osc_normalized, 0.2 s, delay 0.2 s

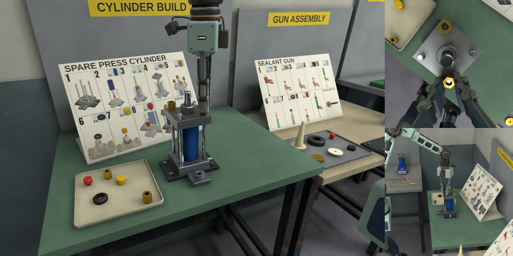R 475 183 201, 0 0 -100, 79 -61 0, 18. Base. Camera -9 458 400, 80 -40 -44, -45 -89 -1

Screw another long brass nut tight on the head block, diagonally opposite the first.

[0.000, 0.000, 0.000, 0.001, -0.002, -0.005, 0.52, 0.000, 0.000, 0.000]
